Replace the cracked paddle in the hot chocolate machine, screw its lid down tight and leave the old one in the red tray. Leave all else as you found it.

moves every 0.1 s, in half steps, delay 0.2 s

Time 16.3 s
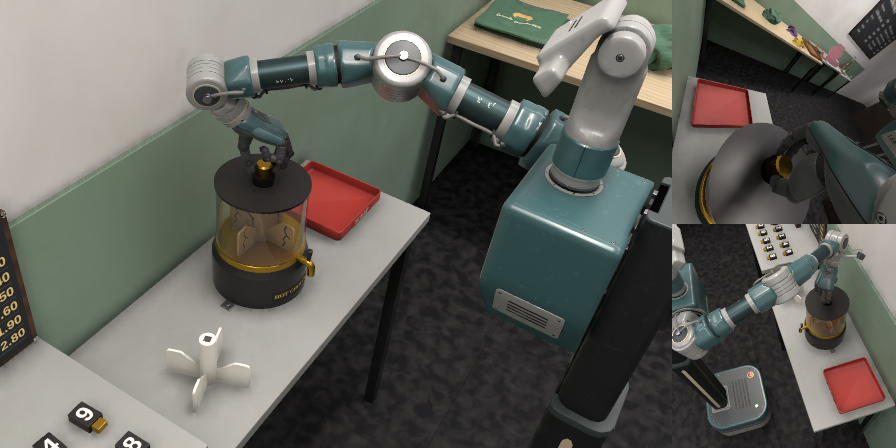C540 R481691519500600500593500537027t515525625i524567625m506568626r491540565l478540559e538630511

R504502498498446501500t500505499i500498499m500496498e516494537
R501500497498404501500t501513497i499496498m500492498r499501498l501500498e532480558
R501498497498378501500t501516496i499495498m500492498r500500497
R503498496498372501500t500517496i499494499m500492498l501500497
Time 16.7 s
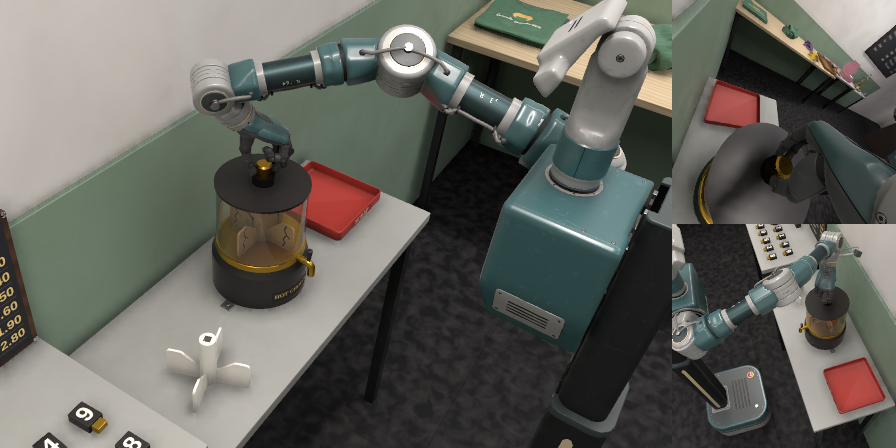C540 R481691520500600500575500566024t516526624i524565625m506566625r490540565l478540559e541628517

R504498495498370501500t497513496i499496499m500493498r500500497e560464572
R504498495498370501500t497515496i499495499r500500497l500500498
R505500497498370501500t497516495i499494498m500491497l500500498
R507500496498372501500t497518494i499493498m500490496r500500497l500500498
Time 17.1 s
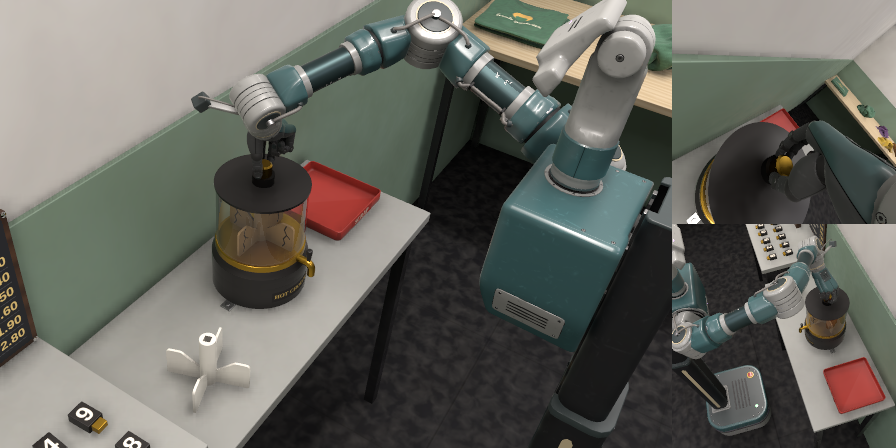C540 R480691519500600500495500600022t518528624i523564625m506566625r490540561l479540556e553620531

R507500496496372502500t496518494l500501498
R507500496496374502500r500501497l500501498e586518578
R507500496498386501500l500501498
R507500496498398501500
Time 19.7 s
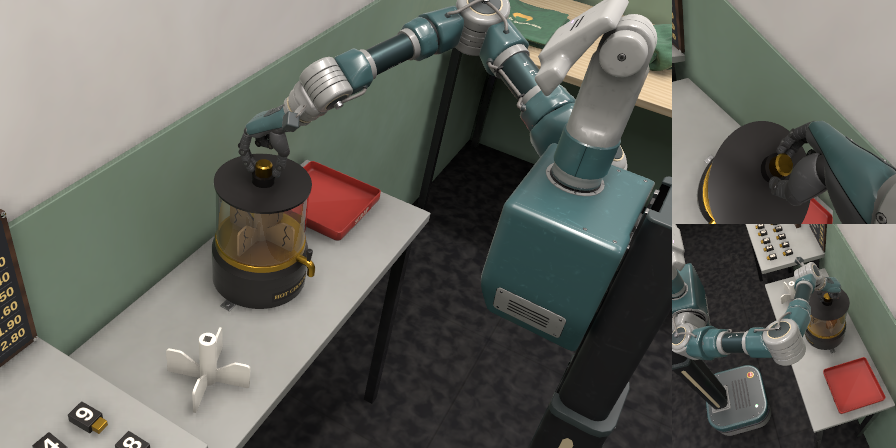C540 R481691519500600499415501553033t515522624i524571626m506571626r490540566l478539560e572622548

R500500500504616498500
R500498500503616496500
R502498499501616497500
R501498497502614499500
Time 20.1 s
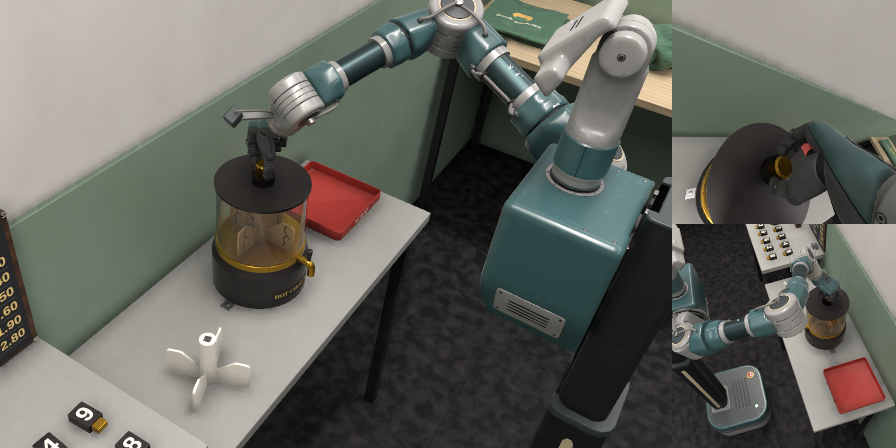C540 R480691520500600500479500598034t515522624i524571626m506571626r490540566l479539560e557621535

R501500497504614498500
R501498497504614498500
R501498497502610499500e452542437
R504500498501596497500e460526435
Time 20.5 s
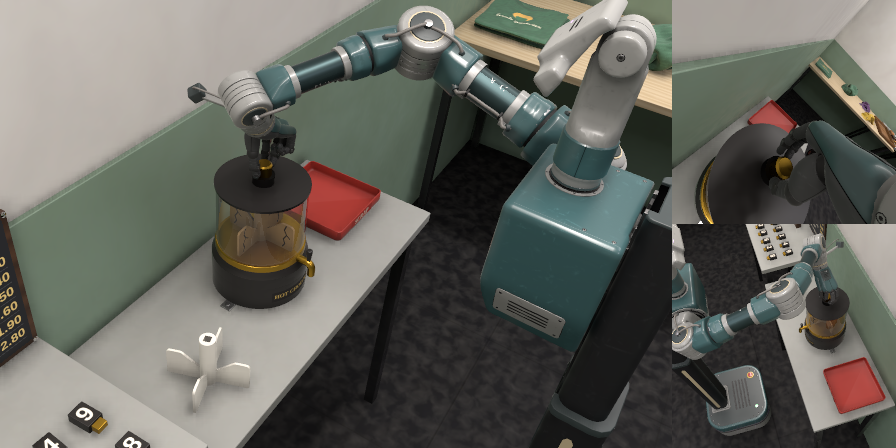C540 R480690520500600500555500583034t515522624i524571626m506571626r490540566l479539560e544628523

R504502498501584497500e468508429
R501498497502564499500t500505500i500494500m500494500e477502437
R501494497501532502500
Rt500505500i500494500m500499499
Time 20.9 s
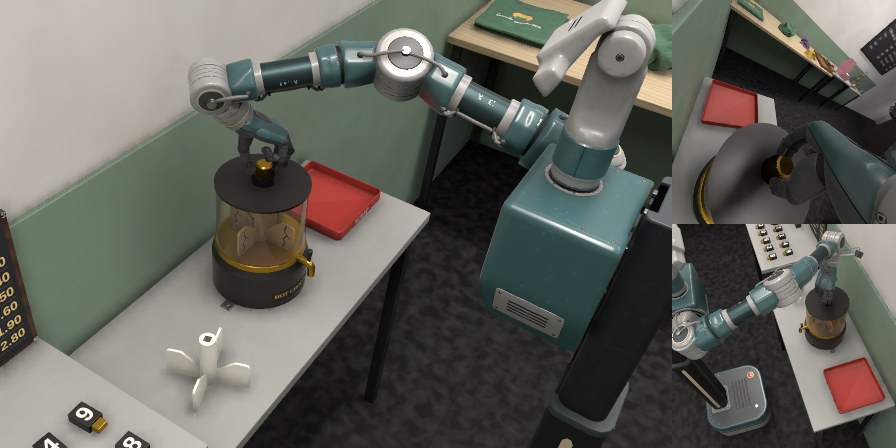C540 R480691520501600500593499538032t515523624i524570626m506570626r490540566l479539560e537631510

R504500498498494501500t500504500i500499500
R501500497500492500500t500506499i499496499m500494498
R501500497500492500500t501513497i499493498m500490498r500500497l500500497e499510503
R503500496500472500500t501513496i499492497m500489497e508504519
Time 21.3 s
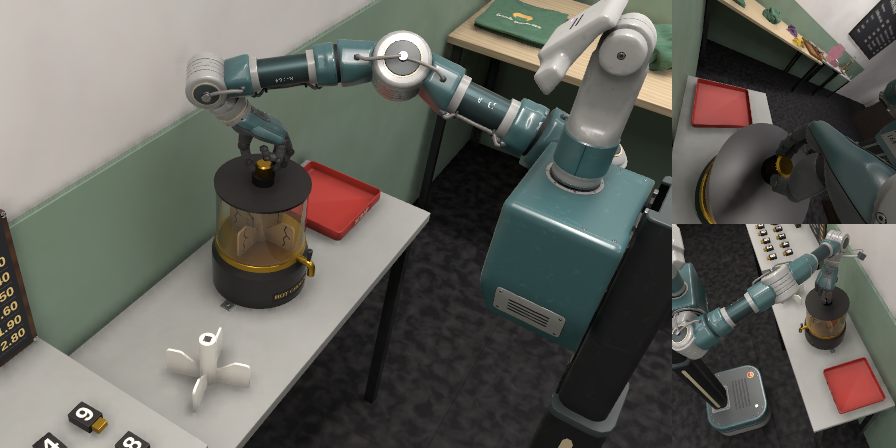C540 R480690520500600500593500537026t515527625i524566626m506570625r490540566l479539560e538630510

R504502498498426501500t501514496r500500497l501500497e522494552
R501500497499388503500t500515495i499493498m499490496r500500497l501501498e538476570
R501498497499372503500t498514496i499495499m500492497l501501498
R503500496498372501500t498515495m500491497r500500497l500500498
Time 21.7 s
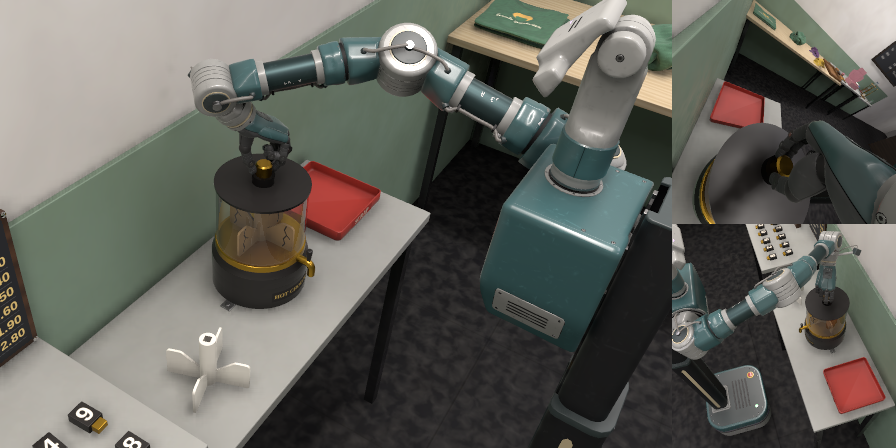C540 R480691520500600500569500573022t517528624i524563624m506567625r490540562l479540556e542628519

R505500497498372501500t498518494i499494498m500491497r500500497l500500498e564468575
R505500497498372501500t498519494l500500498
R506500499498370501500m500490497r500501497l500501498
R506500499498370501500l500501498
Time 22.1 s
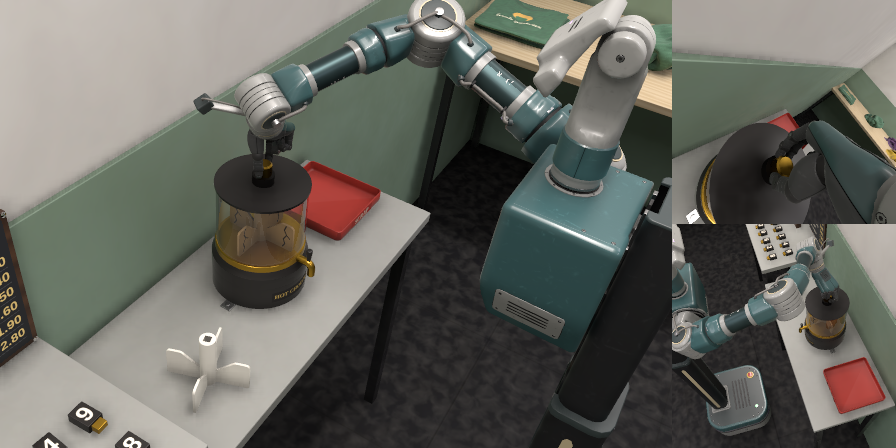C540 R480690519500600500486500599021t517528624i524563624m506567625r490540559l479540553e555620533

R506502499498372501500
R506502499498378501500e581524572
R506502499498390501500t496518495r500501499l500501499
R504502500498400501500t496516495m500491497
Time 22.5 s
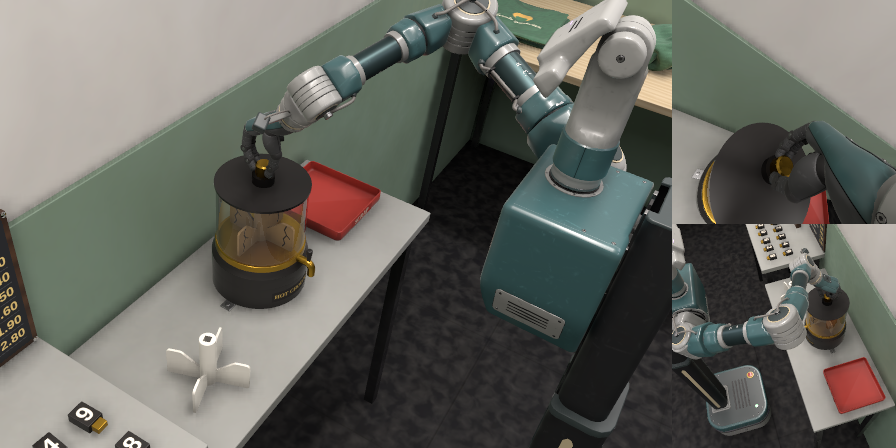C540 R480690518500600501415500552021t518528624i524563625m506567625r490541557l478541552e572622548

R503502501498428501500t498507498i499497499m500496498
R501502502498464501500t501499500i499500500m500499500r500499501l500499501
R501502502497490499500t501499500i500501500m500501500
Rt500498500i500501500m500501500
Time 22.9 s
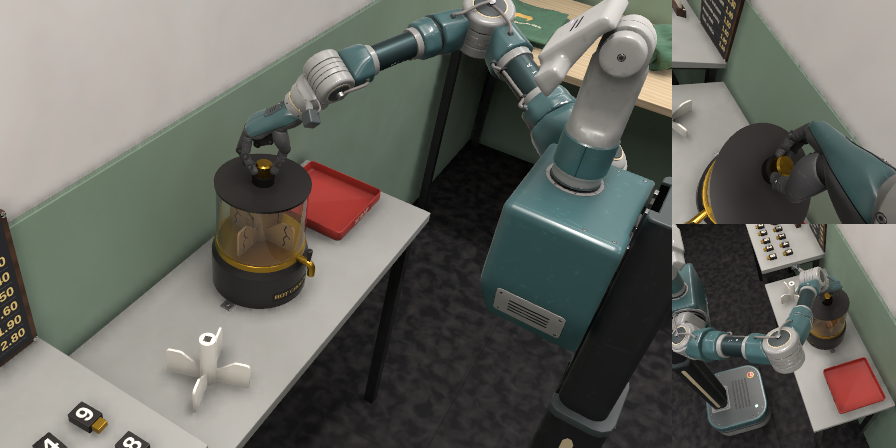C540 R481690519499600501400499503023t518528624i524564625m506568625r490541556l478542551e579627554

Rt500498500i500502500m500502500
Rt500497500i500503500m500502500
Rm500502500
R501500497500512500500t500499500
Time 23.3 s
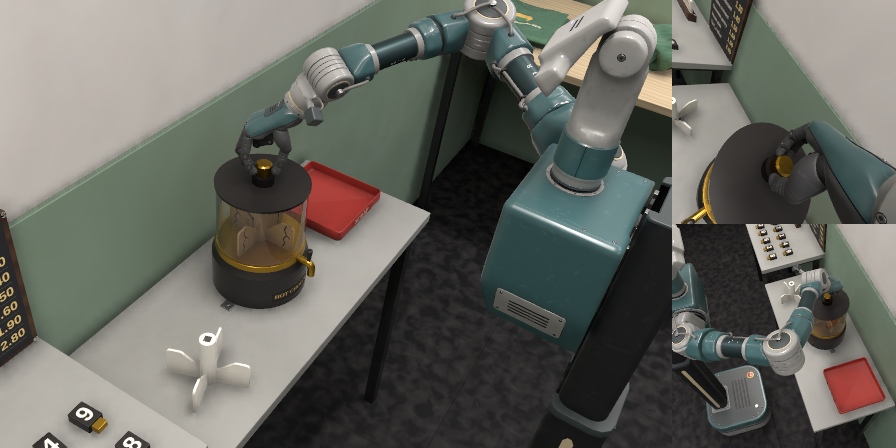C540 R481691519500600500400500503028t518525624i524567625m506570626r490541557l478541552e580627554

R499498498502544499500
R498498496502576499500
R498498496502598499500
R499500498502608499500t499500500i500501500r500500502l501500501
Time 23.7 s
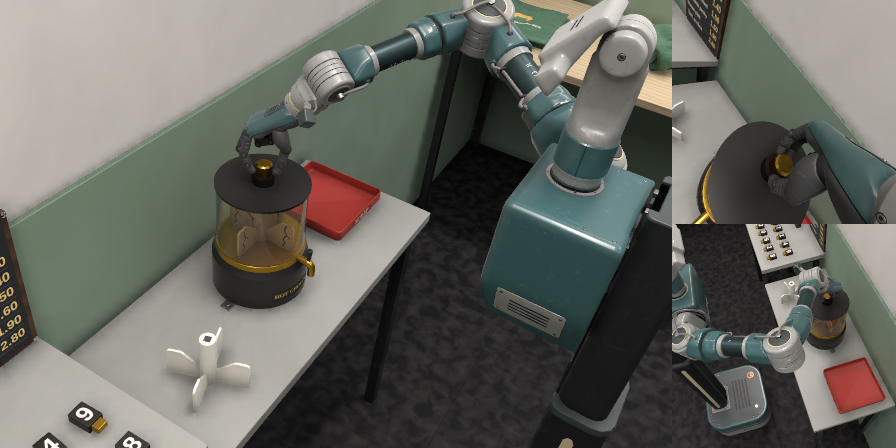C540 R481691519500600500404500529031t518524624i524569625m507571626r490541557l478541552e576624552

R498498501502614499500t498499500l501498503
R498498501504616498500i500502500r500501504l501498503
R499498498504616498500t498499500r500500504l501498503
R501500497504616498500l500500502
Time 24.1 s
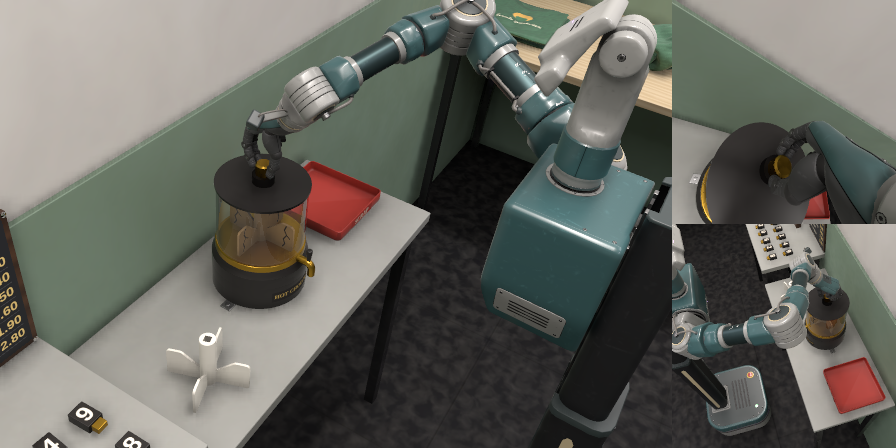C540 R480690520500600499451500587033t516523624i524570625m507571626r490541560l479539554e562621541

R501500497502614499500l500500502
R501500497501614497500r500500502
R501498497501614497500l500500502
R501498497502614499500r500500502
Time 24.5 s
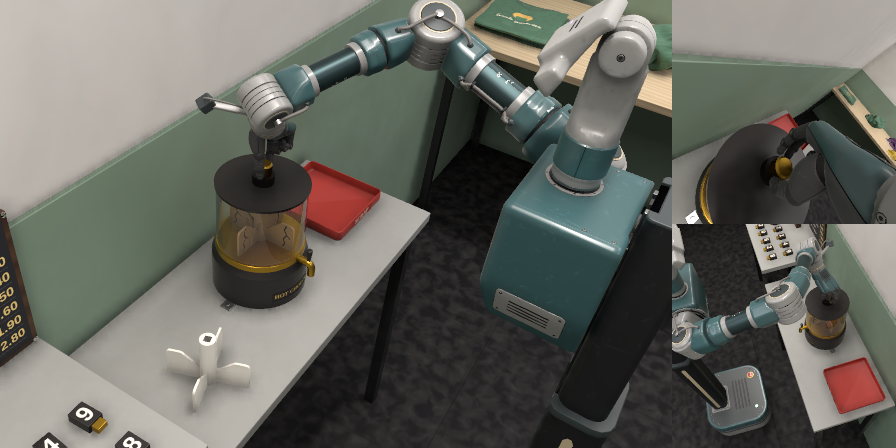C540 R480690520499600500528500596033t515522624i524570625m507571626r490540563l478539557e548625527

R503500496502604499500e457534437
R504502498501590497500r500500502l501500501e463512429
R504498498502576499500t500501500m500497499e468500429
R501494497501548502500t500504501i500497501m500494500
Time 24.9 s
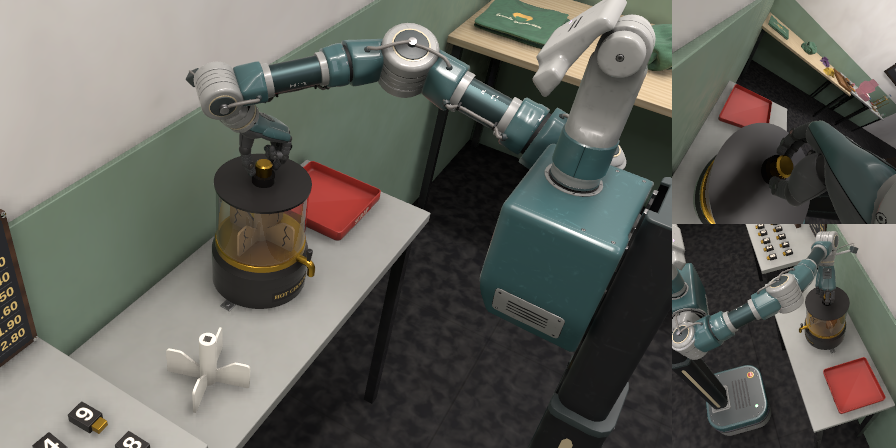C540 R481691520501600500585499553033t515523624i524570625m507571626r490540565l478539559e539631515

Rl500500501
R502500499500498500500t500504500i500496500m499500500
R502502499500492500500t500506500i500494500m500501499
R501502497500492500500t500502499i500494499
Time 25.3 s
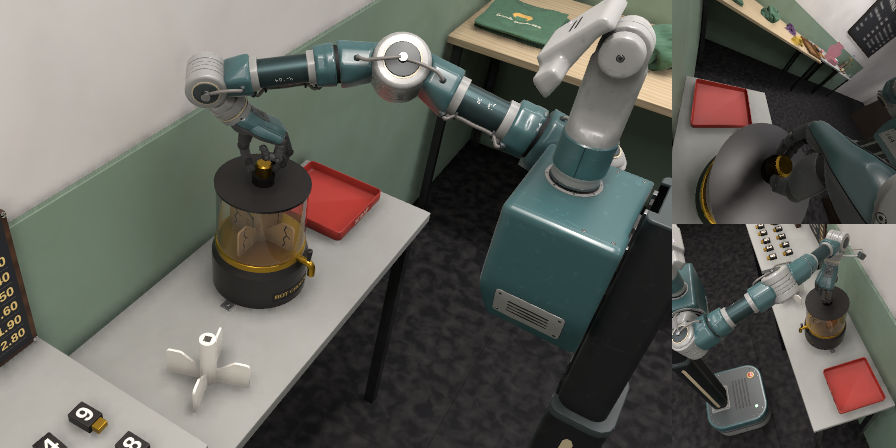C540 R480690520500600500594500535027t515526625i524568626m506569626r490540566l479539560e537631510

R503500496500488500500t500503499i499499499m500497499
R504502498500450500500t500509497i499496498m500493498r500500498l500500498e514494534
R504500498498406501500t501515496i498493498m500491498r500500497l501500497e531486565
R501498497498378501500t500516496
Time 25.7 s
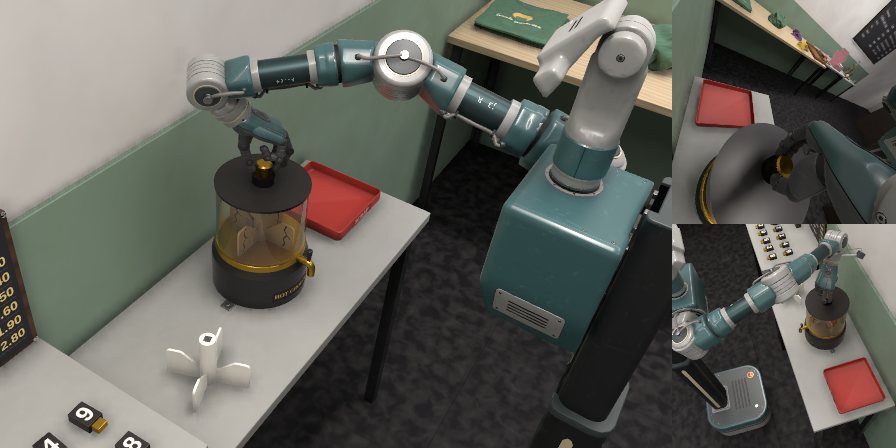C540 R480690520500600500587499549025t516527624i524566625m506569625r490540566l479539559e539629512

R503498496498370501500t500518495i499493498m500492498r500500497l501501497
R504500498498370501500t501520494i499493498m500492497r500500497e560466577
R504500498498370501500t501521494i499492498m500491497l500500498
R504500500498372501500r499500497l500500498
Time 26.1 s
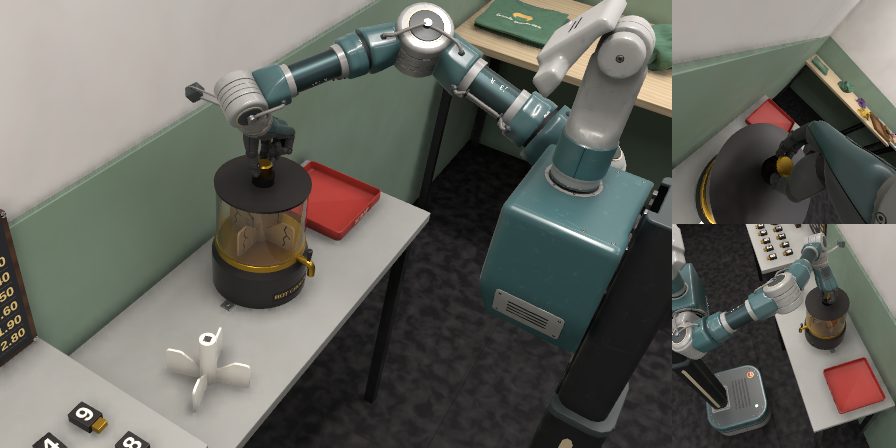C540 R480690519500600500519500598023t516527624i524564625m506567625r491540562l479540556e549622527

R506500499498372501500l500500498
R506502499498372501500
R504502500498372501500t499520493r500501497l500501498
R504502500498384501500e577526565
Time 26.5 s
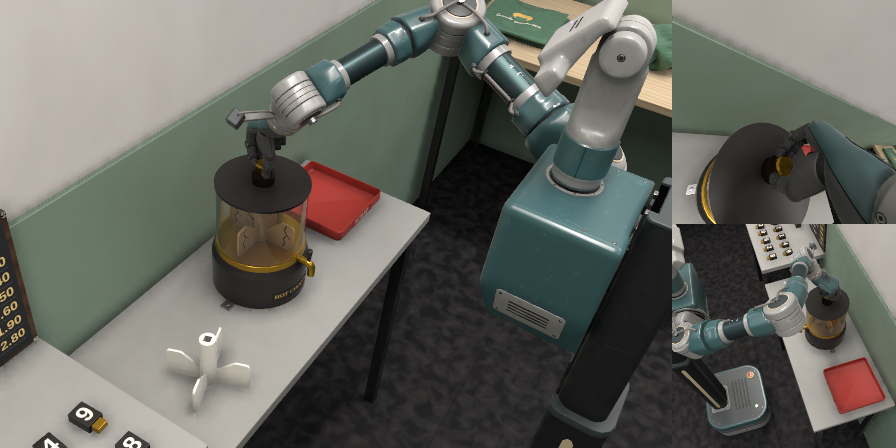C540 R480690519500600500436500577023t517528624i524565625m507567625r490540559l479540553e565620543

R504502500498398501500
R503500501498414501500t499514496i499494498m499494498
R501500502498444501500t500504499i500498499m500498499r500500501
R501500502498474501500t500499500i500501500m501500500l500500501
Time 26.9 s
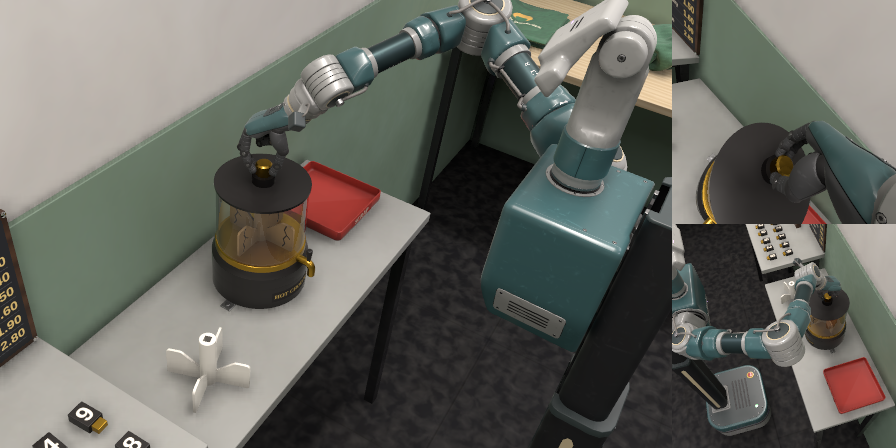C540 R481690519500600501401500514023t517528624i524565625m506568625r490541557l479541552e578625553

Rt500498500i500501500m501501500
Rt499498500i500502500m500502500
R500502500499502498500t499498500i500502500m500502500
Rt499497500i500503500m500503500
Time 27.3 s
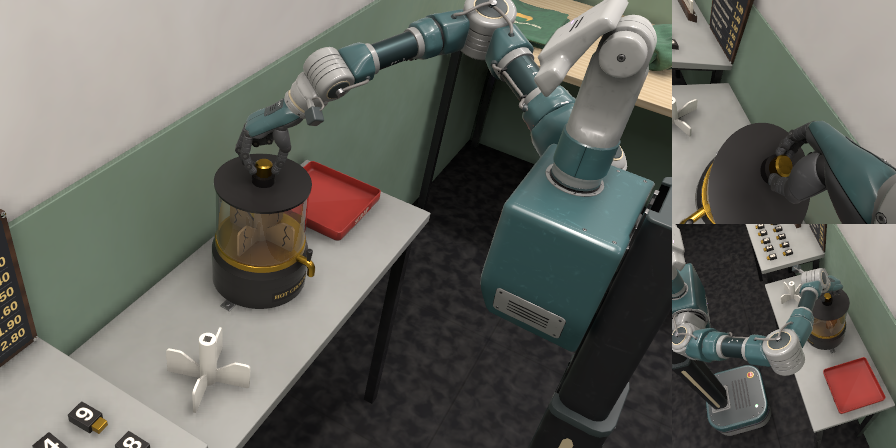C540 R481690519499600501400499502028t518525624i524567625m507569625r490541558l478541553e580627554

R501500497m500501500
R500500496500524500500r500499501l500499501
R500498496500558500500t499499500i499501500r500500503l500500502e477486483
R500498496502586499500t498500500r500500504l500500503
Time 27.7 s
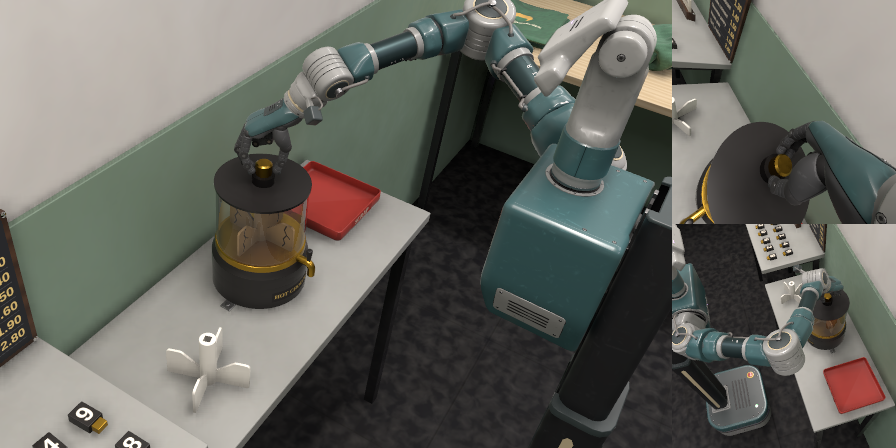C540 R481691520500600500400500508033t517523624i524570625m507571625r490541558l478540553e579627554

R499500498502604499500r500500503l500500503
R497500499502612499500r500500502l500500503
R497498499504614498500r500500502
R500498500504616498500r500500502
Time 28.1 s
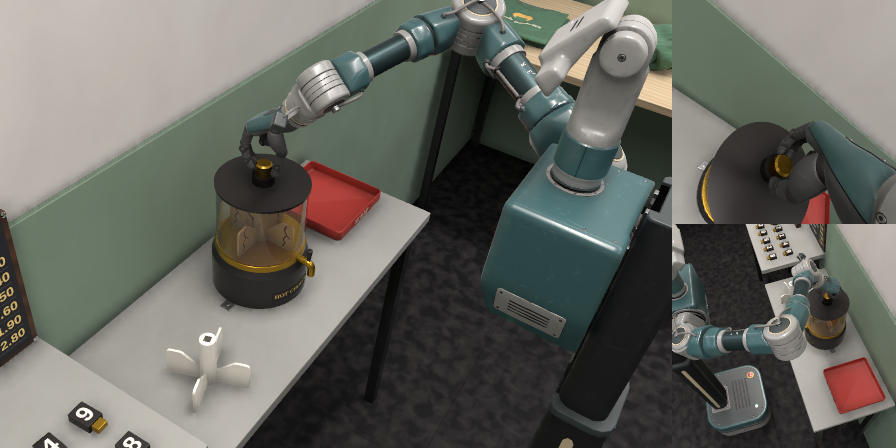C540 R480691519500600499426500567033t515522624i523570625m507571625r490541562l478540556e569622546

R502498499504616498500r500500502l501500501
R502498499502616499500r500500502
R501498497502614499500r500500502
R499500498501614497500l500499501
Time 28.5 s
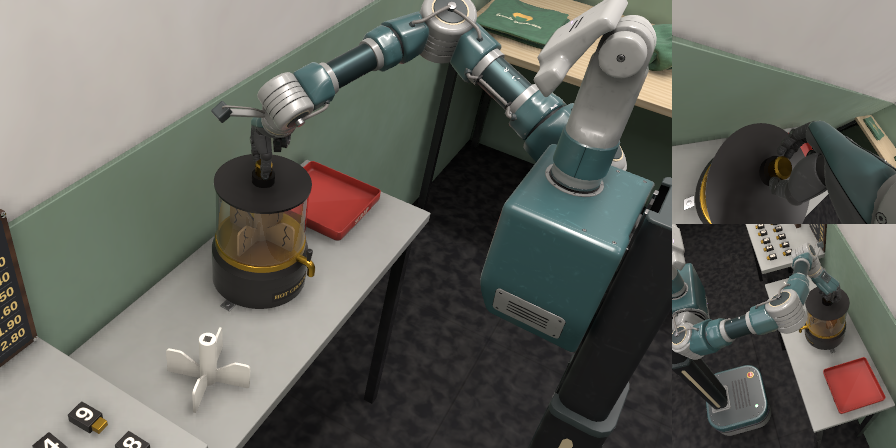C540 R480690520499600500496500600033t515522624i523571625m507571625r490541565l478540558e554623533

R501500497501614497500e443534429
R501498497501610497500
R503498496502598499500e457524434
R505502497501586497500l501500501e464512431
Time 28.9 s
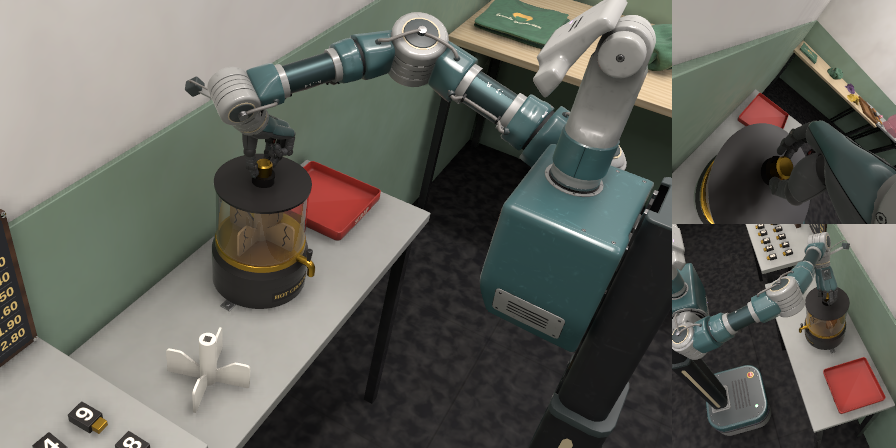C540 R480690520500600500568500573033t515522624i523571625m507571625r490540566l478539559e542629520

R502498499502568499500t500505500i500496500m499495500e474500432
Ri500495500
R500498496501508502500t500505500i500495500m500495500
R503500496500494500500t500505500i500495500m500499499
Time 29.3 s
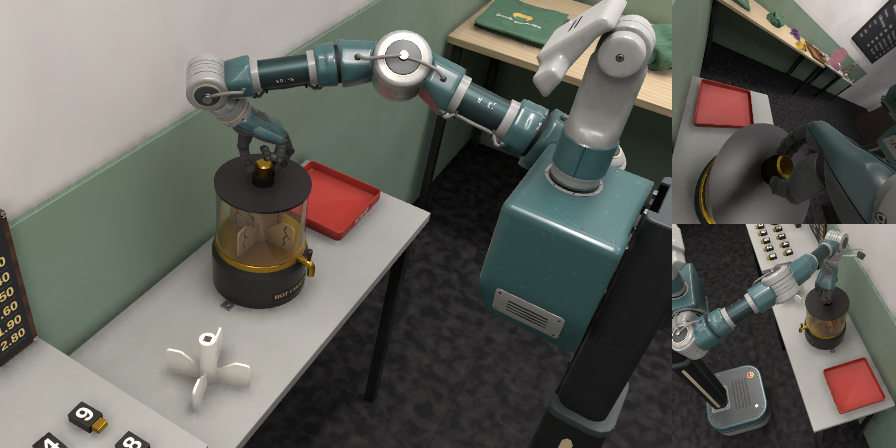C540 R480690520500600500594500534028t515526624i523568625m506569626r490541566l479539560e537630509

R503500496500492500500i500495500e501508506
R503500496500492500500t500505498i500498499m500496498l500500499e500510509
R504500498500476500500t501511497i499495498m500492498r500500497l500500497e506502519
R504500498498432501500t501513496i499494498m500491498e519492547
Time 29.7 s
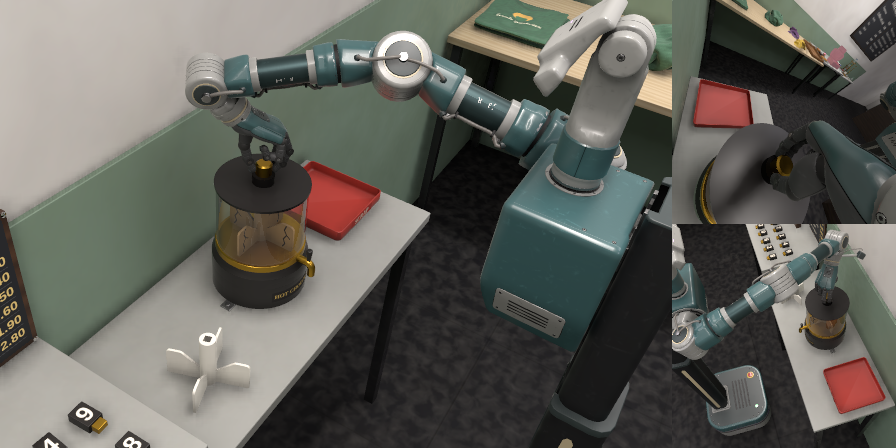C540 R480690520500600500592500538024t515528625i524565626m506569625r490541566l479539560e538630510

R504498498498392501500r500500497e537476568
R501498497499374503500t500514496i499494498r500500497l501500498
R504498498498372501500t499517495i499493498m500492497r500500497l501501498
R504500498498372501500t499519494i499493498m500492497r500500497l501501498e564466575
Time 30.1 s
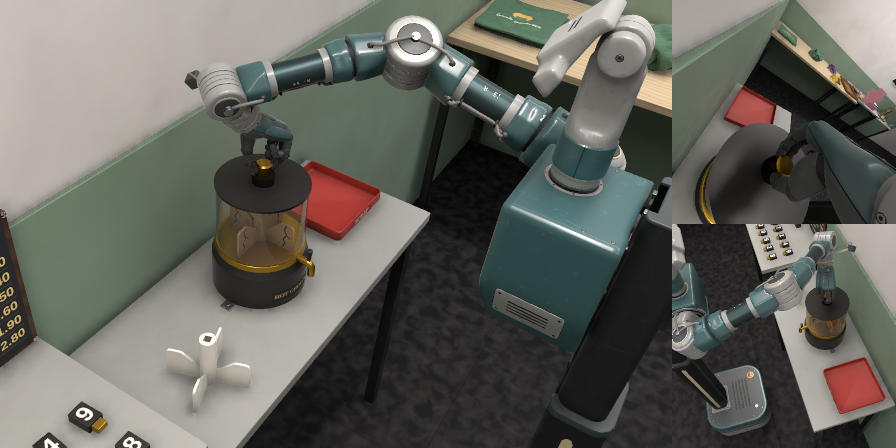C540 R480690519500600500553500585022t517528624i523564625m506566625r490540562l479539557e545625521

R504500498498370501500t499520494m500491497r500500497l500500498
R504500498498370501500i499493498l500500498
R504500500498372501500r500501497l500500498
R504500500498372501500
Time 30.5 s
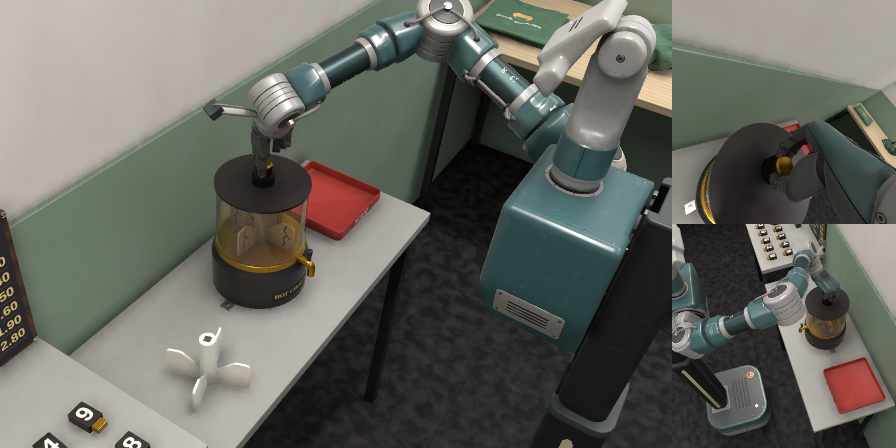C540 R480690519500600500466500594022t517528624i524563625m507566625r490540559l479540554e559619536

R504500500498376501500t498520494m499492497l500501498
R504500500498390501500e569530560
R504500500498402501500r499501499
R503500501498426501500t499510498i499496499m500495499r500501500
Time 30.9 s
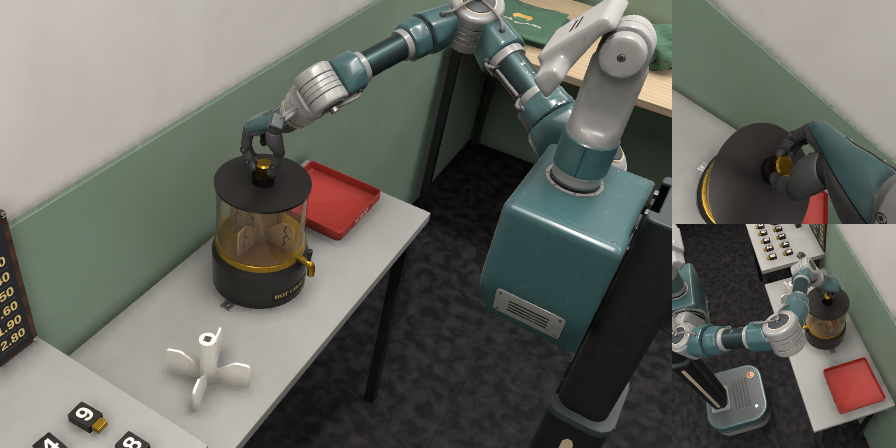C540 R481690519500600501407500537021t517529624i524564625m506566625r491541557l479541551e575623550

R501500502498458501500t500499500i500499500m501499500r500500501l500499501
R501502502497486499500t500498500i500501500m501500500r500499501
Rt499498500m500501500
R500502500t499498500i500502500m500502500
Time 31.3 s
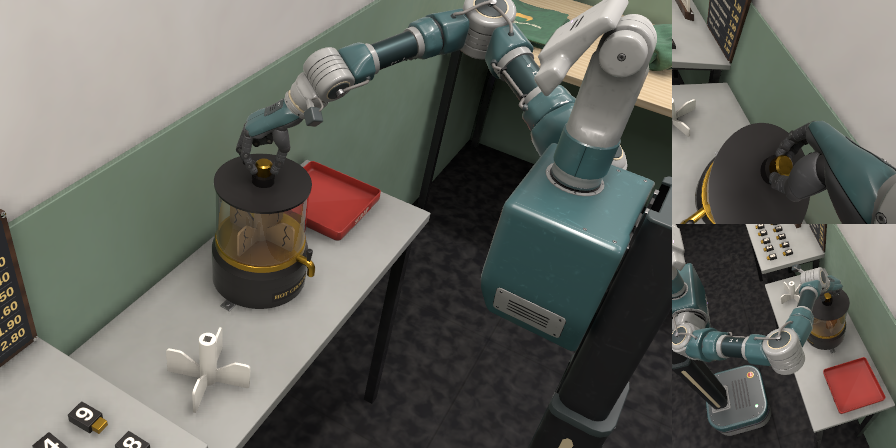C540 R481690519499600501400499502024t518527625i524565625m507567626r490541558l478540552e580627554

Rt499498500i500502500m500503500
Rt499496500i500503500m500504500
Rt500497500m500502500
R500500496500506500500t499498500i500502500r500500502l501500502
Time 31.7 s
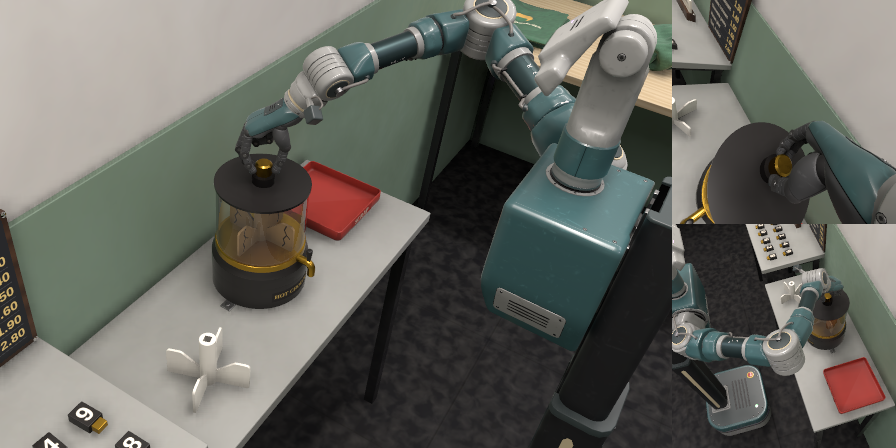C540 R481690519500600500400500503030t517524625i524568625m507571626r490541558l478540552e580627554

R500498496502536499500i500502500l500500503
R501498497502570499500t499500500r500501504l500499503e469482476
R498498496502596499500t499500500r500500504
R499500498502608499500r500500504l500500502
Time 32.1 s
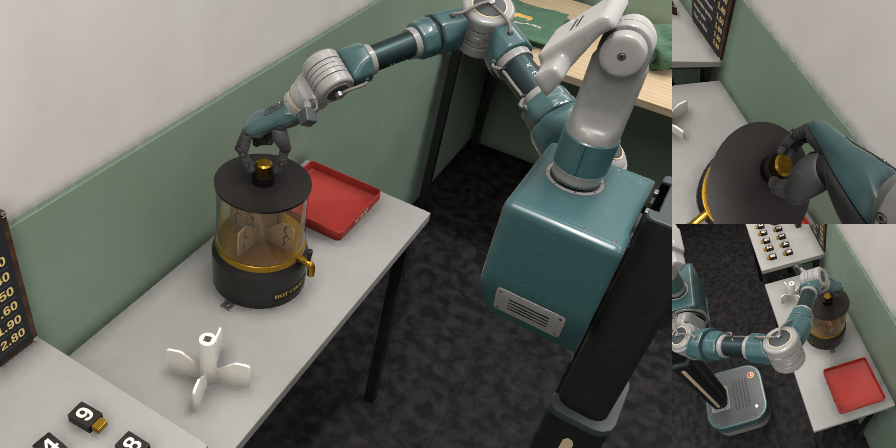C540 R481690519500600500403500525033t516522625i524571625m507571626r490541560l478540555e577625552

R497498499503614501500r500500502l501500502
R500498500504616500500r500500502
R500498500504616498500r500500502l500500502
R500498500503614496500l500500502e424506423
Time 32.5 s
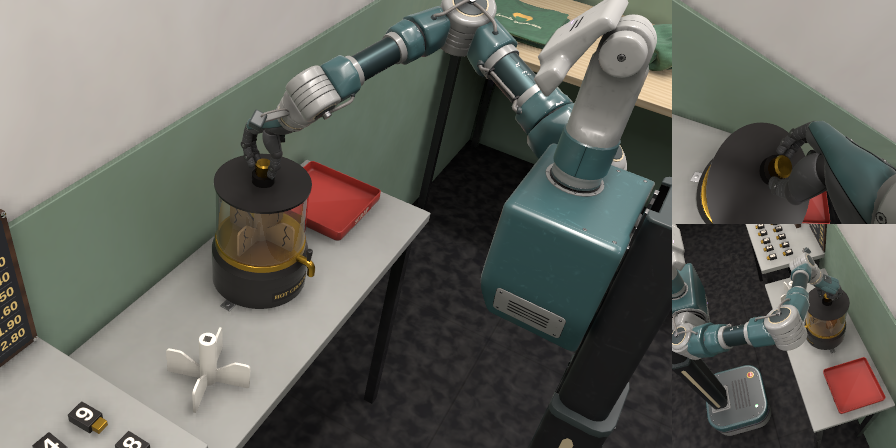C540 R480690519499600500448500585034t516522625i524571625m507571626r490541564l479539557e563621542

R499498498502614499500r500499501
R501498497502616499500
R501500497502616499500
R501500497501614497500
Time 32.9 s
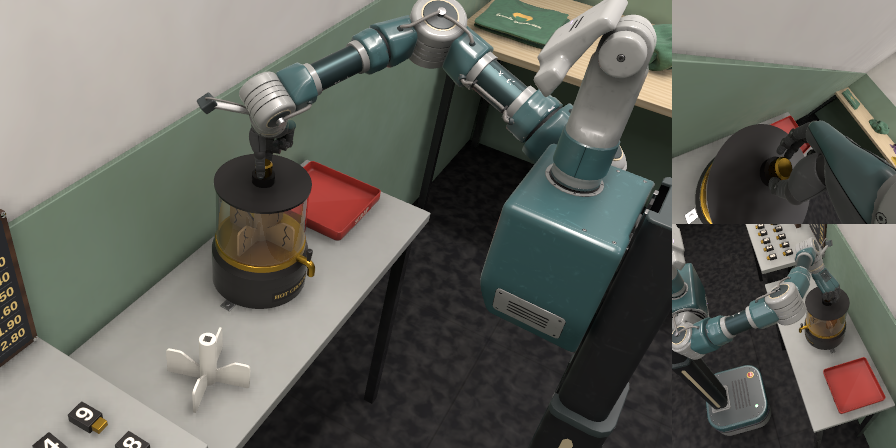C540 R480690520499600500524500597034t515522625i524571625m507571626r490540566l479539559e549624528

R503500496501604497500l500500501e454538436
R503500496501592497500e464516431
R504498498502582499500t500502500i500499500m500498500e470502428
R501496497503556501500t500506500i500495500m500494500e479504445
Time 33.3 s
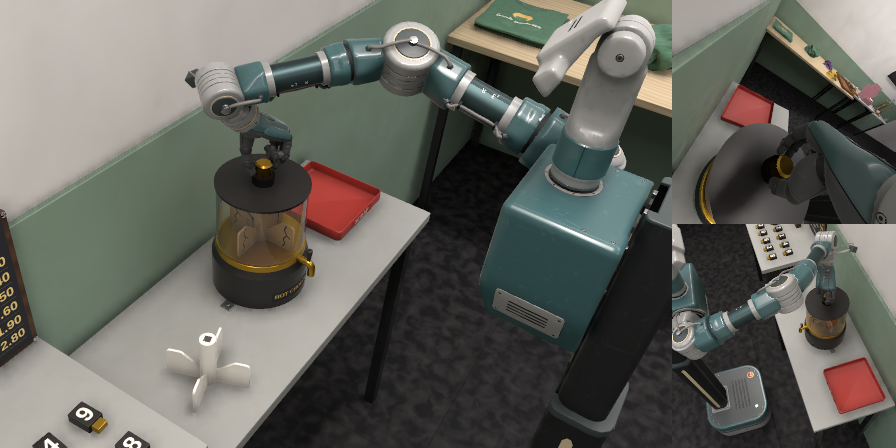C540 R480691520501600499583500556034t515522625i524571625m507571626r490540566l478539560e540631516

R501496497501522502500
R504500498500500500500t500505500i500495500m500499500
R504500498498494501500i500499500m500499499
R501500497500492500500t500507498i499497499m499494498l501500499
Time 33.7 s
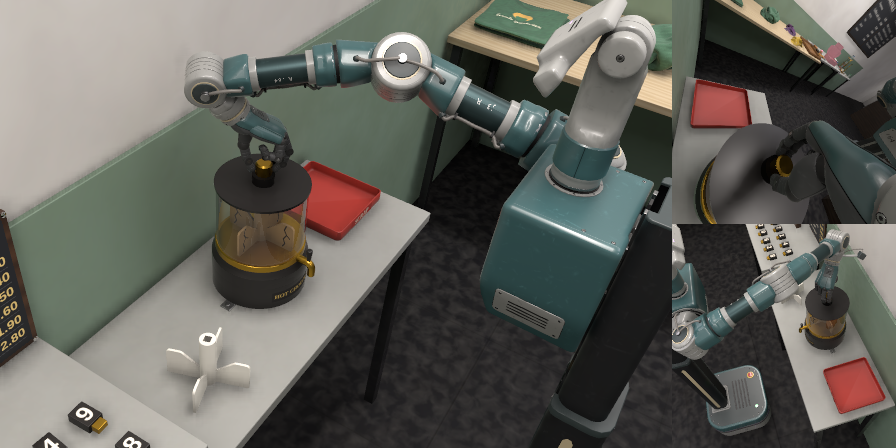C540 R480690520500600500594500535027t515526625i524567626m507569627r490540566l478539560e537630509

R501500497500490500500t501515496i499494498m499490497r500500497l501500497e501508506
R503500496500458500500t502521493i499491497m499487495e511498528
R504500498498414501500r500500497e529488562
R504498498498382501500t500518494r500500497l500500497
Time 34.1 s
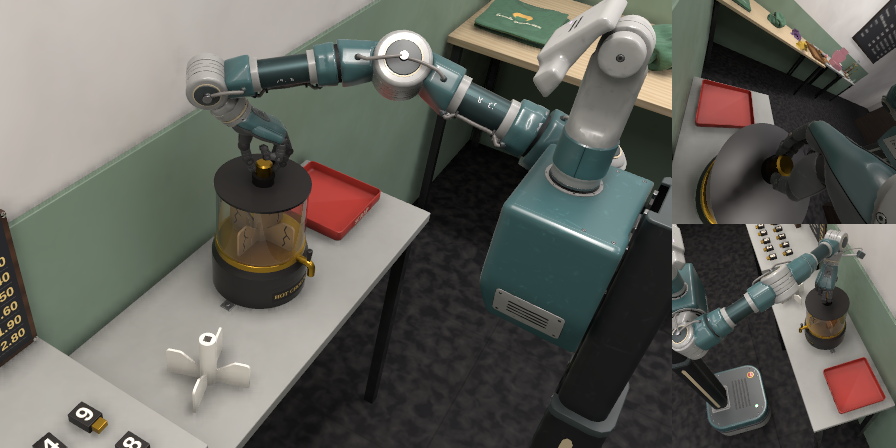C540 R480690520500600500589500546022t516529624i524564625m506568626r490540564l479539557e539629512

R504498498499372503500m500490497r500500497
R504498498498370501500t498519494m501490497r500500497e558464573
R504498498498370501500r500500497l501501498
R504500500498372501500t497519494l501501498
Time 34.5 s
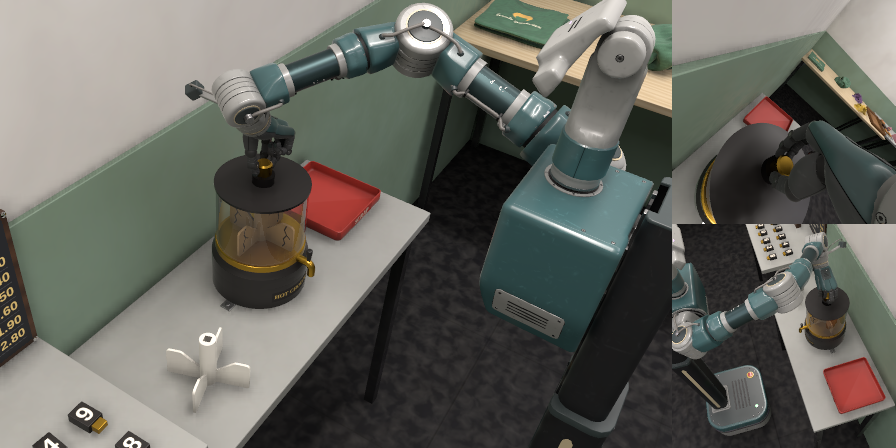C540 R480690519500600500524500597021t518529624i524564624m506567625r491540560l479539555e549622526

R504500500498372501500r500501498l500501498
R504500500498372501500
R504500500498370501500
R504500500498380501500t496520494r499501499l500501499e580526570
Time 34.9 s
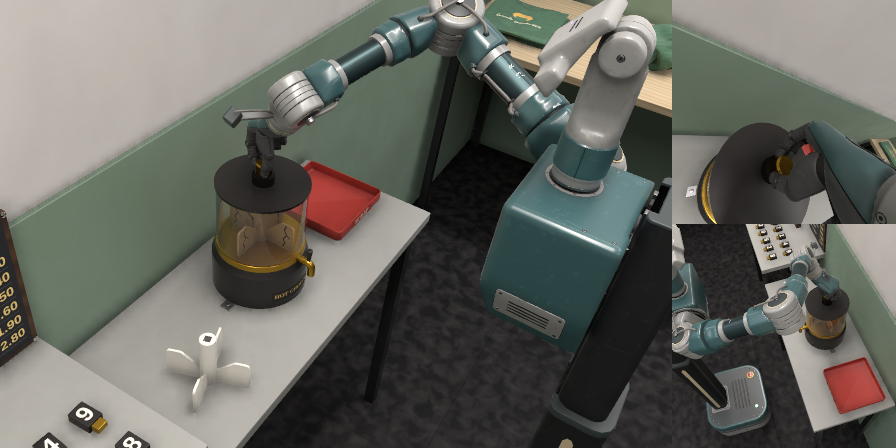C540 R480690519501600500439501579021t518529624i524563624m506567625r491540558l479541552e565620542

R504500503498394501500
R503500501498410501500t497516495i499495499m500492497
R501500502497438504500t499506499i499498500m500497499
R501500502498470501500t500499500i500501500m500499500r501499501l500499501
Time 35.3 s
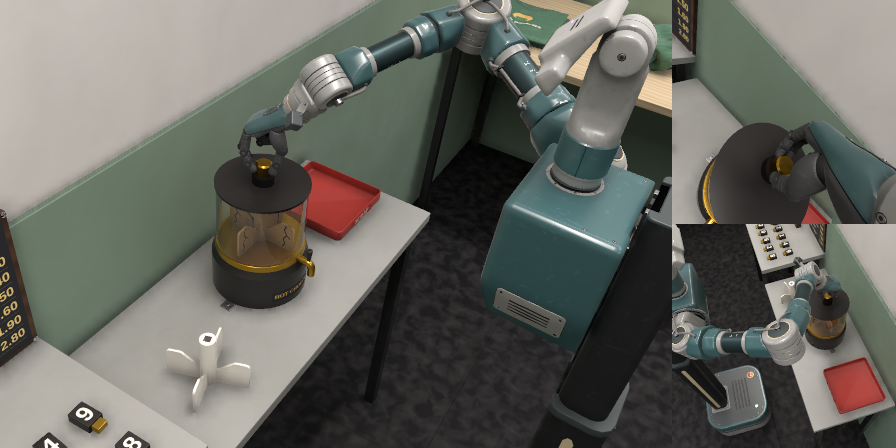C540 R481690519501600501401501516022t517529624i524564625m507568626r490541557l478541552e578625553

Rt500499500m500501500
R498502501499500498500t499498500i500501500m500502500
R500502500t499498500i500502500m500502500
Rt500497500i500504500m500503500
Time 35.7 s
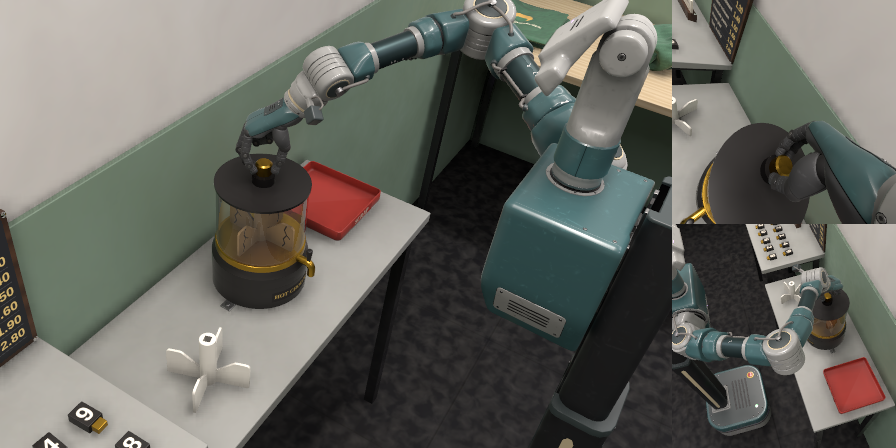C540 R481690519500600501400500502026t518526625i524565625m507569626r491540558l478541553e579627554

Rt500497499
hold
R501500497500516500500t499499500r500500502l500500502
R501498497502552499500t498499500i500501500r499501505l500500503
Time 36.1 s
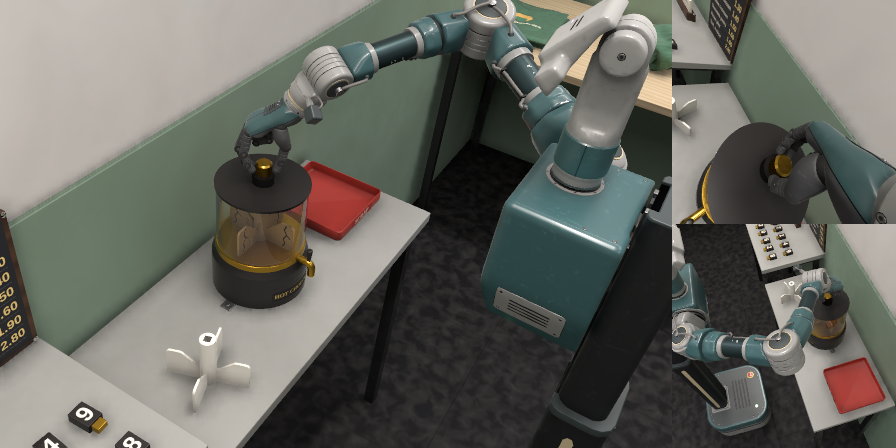C540 R481690519500600500400500503032t518523624i524569625m507572626r491540558l478541553e580627554

R500498496502582499500l500499503
R498498496502602499500t498500500m500499499r500499503l500500502
R497500499502610499500i499501500r500499503l500500502
R498498501504614500500r500499503
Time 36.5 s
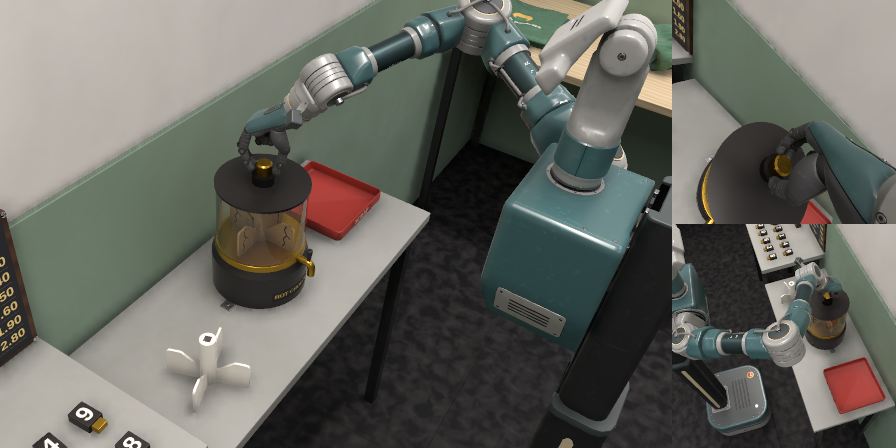C540 R481690519500600499412501548033t516522624i524570625m507572625r490541563l478540556e573622549

R500498500504616498500l501499503
R499498498504616498500
R499500498502616499500
R499500498504616498500
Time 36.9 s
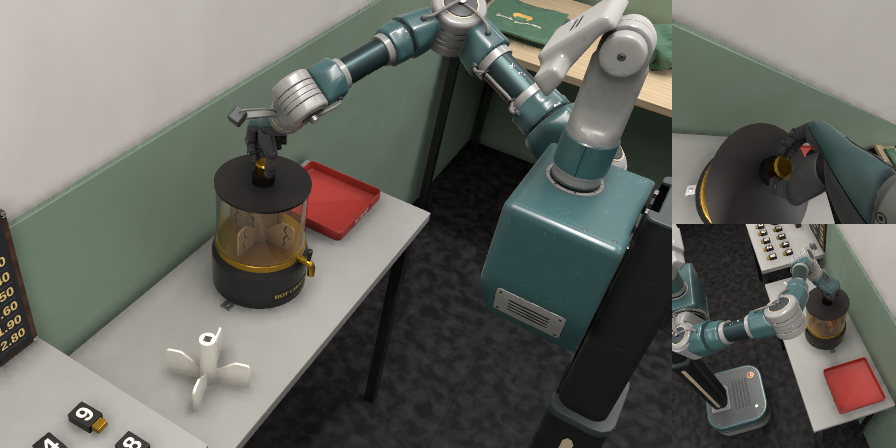C540 R480690519500600499473501596034t515522624i523571625m507571625r490540565l479539559e558621536

R502500499502616499500
R501498497502614499500
R501498497502612499500
R503500496501600497500e457530434
